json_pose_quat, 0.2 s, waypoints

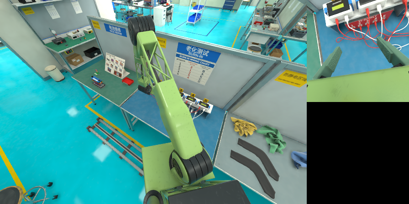R 804 45 241, 45 -42 -79, -69 -73 0, 104. Base. Head -10 52. Camera 14 182 1088, 61 -11 -79, -17 -99 0
{"arm": {"position": [0.804, 0.045, 0.241], "rotation": [0.120, 0.878, -0.351, 0.302], "gripper": 0.104}, "base": [0.000, 0.000, 0.000], "head": [-0.173, 0.907]}

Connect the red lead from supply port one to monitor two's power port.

{"arm": {"position": [0.803, 0.049, 0.242], "rotation": [0.120, 0.879, -0.351, 0.301]}}
